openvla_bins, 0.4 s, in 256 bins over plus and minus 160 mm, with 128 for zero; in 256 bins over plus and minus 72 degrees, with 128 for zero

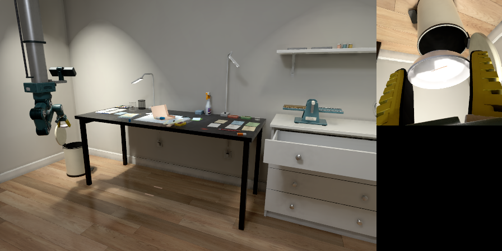R -1247 8 2387, -9 74 66, -98 5 -19, 76. Base. Camera 1219, 0 -97 -24

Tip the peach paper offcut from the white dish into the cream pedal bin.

128 130 129 128 128 128 184 128 128 128
